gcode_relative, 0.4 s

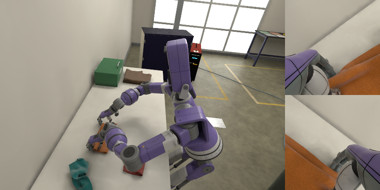R 576 -160 21, -2 0 -100, 100 0 -2, 52, tips 15 14 124, 21 81 125, 4 81 125, -12 82 122. L 585 71 21, -2 0 -100, -100 0 2, 30, tips 16 -27 123, 21 -71 126, 4 -73 125, -13 -68 122. Base. Camera 318 872 991, -1 -84 -54, -99 -5 9

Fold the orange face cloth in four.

T1 G91 G1 X-0.6 Y-1.5 Z29.1 A0.6 B-2.1 C4.3 S53.3
T1 M100 (thumb) 0.1 -2.5 0.1
T2 G91 G1 X1.9 Y2.3 Z30.7 A-0.2 B-1.4 C-2.8 S31.6
T2 M100 (thumb) -0.2 1.6 0.5
T2 M100 (middle) 0.0 1.2 0.1
